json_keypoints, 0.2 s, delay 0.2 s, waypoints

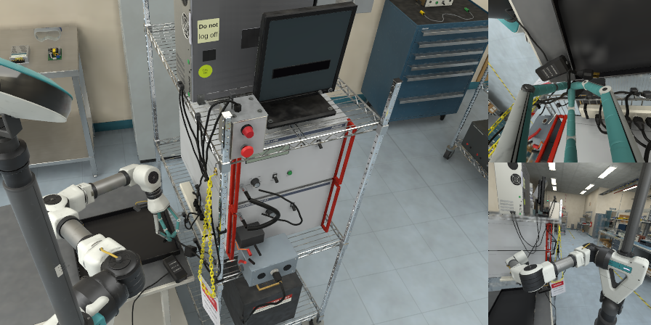R 221 -600 107, -37 3 -93, 19 -97 -11, 1, tips 0 -9 199, 5 4 199, -1 6 195. Base. Camera -616 267 1608, 38 -63 -67, -82 -57 6
{"arm": {"points": [265.2, -603.8, 218.7, 218.5, -589.7, 108.5, 222.7, -610.4, 106.2], "thumb": [0.0, -8.8, 198.5], "index": [5.3, 3.8, 199.4], "middle": [-1.2, 5.6, 195.3]}, "base": [0.0, 0.0, 0.000]}

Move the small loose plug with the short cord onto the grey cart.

{"arm": {"points": [264.7, -591.0, 208.6, 222.2, -512.8, 117.4, 220.7, -593.6, 89.0], "thumb": [0.0, 29.9, 178.1], "index": [-44.6, -25.2, 164.5], "middle": [32.5, -18.9, 171.2]}, "base": [0.0, -0.1, 0.000]}
